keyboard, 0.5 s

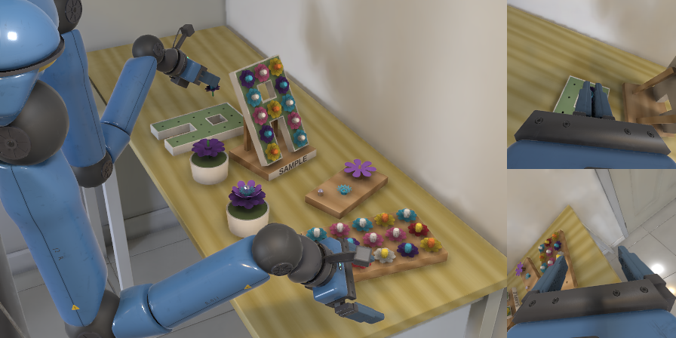R 177 793 825, 70 65 30, 5 38 -92, 94. L -123 773 1579, 61 60 51, 64 0 -77, 9. Base. Camera 922, -1 55 83, 100 2 0

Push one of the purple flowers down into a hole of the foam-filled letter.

L> d13 f13 w49
